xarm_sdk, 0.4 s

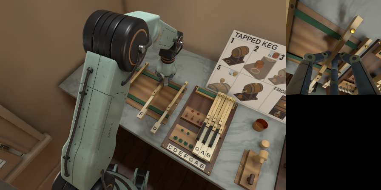R 476 -167 67, 0 0 -100, -39 -92 0, 6, tips 0 -15 146, 5 7 143, -5 7 143. Base. Camera -52 -169 743, 54 12 -84, 17 -98 -2
arm.set_servo_cartesian([476.0, -166.9, 67.0, -179.9, 0.3, -22.8])
arm.set_gripper_position(36)
arm.move_thumb(0.0, -15.0, 145.8)
arm.move_index(5.4, 7.3, 142.6)
arm.move_middle(-5.3, 7.2, 143.3)
base.move(0.0, 0.0, 0.0)

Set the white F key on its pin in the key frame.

arm.set_servo_cartesian([470.1, -179.9, 85.2, -179.7, 0.6, -22.8])
arm.set_gripper_position(83)
arm.move_thumb(0.0, 8.5, 131.9)
arm.move_index(-14.4, -8.9, 125.6)
arm.move_middle(16.2, -9.1, 124.4)
base.move(-0.2, 0.0, 0.0)
